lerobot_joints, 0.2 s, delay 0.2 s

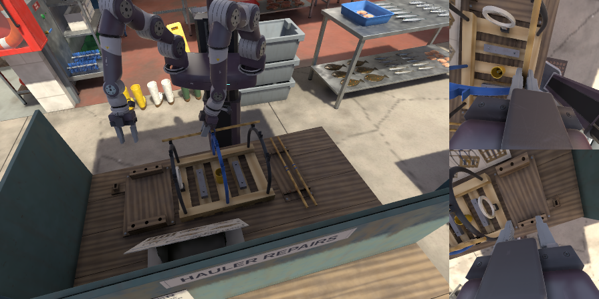R joints 22 40 -2 119 -120 -12 89, 475 -316 333, 34 6 -94, 18 -98 0, 48. L joints -25 26 33 114 -60 -18 16, 356 -16 276, 13 -36 -93, -94 -35 0, 11. Torso joints 907. Base. Camera 1114 207 1033, -65 -11 -75, -11 99 -5
{"right_j1.pos": 22.4, "right_j2.pos": 39.7, "right_j3.pos": -2.4, "right_j4.pos": 119.3, "right_j5.pos": -119.6, "right_j6.pos": -12.1, "right_j7.pos": 89.1, "right_grip.pos": 51, "left_j1.pos": -25.2, "left_j2.pos": 25.6, "left_j3.pos": 33.0, "left_j4.pos": 114.0, "left_j5.pos": -59.7, "left_j6.pos": -17.8, "left_j7.pos": 16.1, "left_grip.pos": 11, "t1.pos": 907.3, "forward.pos": 0.0, "left.pos": 0.0, "turn_left.pos": 0.0}

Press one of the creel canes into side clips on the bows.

{"right_j1.pos": 22.3, "right_j2.pos": 39.8, "right_j3.pos": -2.5, "right_j4.pos": 119.2, "right_j5.pos": -119.8, "right_j6.pos": -12.1, "right_j7.pos": 89.3, "right_grip.pos": 51, "left_j1.pos": -25.3, "left_j2.pos": 26.9, "left_j3.pos": 36.9, "left_j4.pos": 110.2, "left_j5.pos": -55.7, "left_j6.pos": -18.5, "left_j7.pos": 12.0, "left_grip.pos": 0, "t1.pos": 907.2, "forward.pos": 0.1, "left.pos": 0.1, "turn_left.pos": 0.0}
